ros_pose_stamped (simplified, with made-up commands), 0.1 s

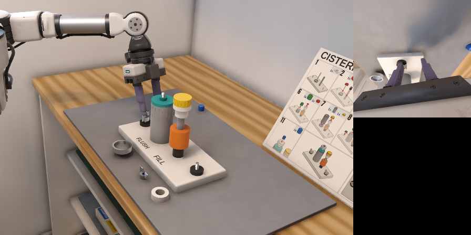R 688 125 73, 7 -30 -95, 98 21 0, 46. Base. Camera 161 -782 595, 50 73 -47, 84 -53 7
pose: {position: {x: 0.6882, y: 0.1253, z: 0.0728}, orientation: {x: 0.619, y: 0.769, z: -0.098, w: 0.123}}
gripper: {position: 0.0458}
base: {forward: 0.0000, left: 0.0000, turn_left: 0.000}

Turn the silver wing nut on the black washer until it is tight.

pose: {position: {x: 0.7010, y: 0.1111, z: 0.0728}, orientation: {x: 0.619, y: 0.770, z: -0.096, w: 0.124}}
gripper: {position: 0.0455}
base: {forward: 0.0000, left: 0.0001, turn_left: 0.000}
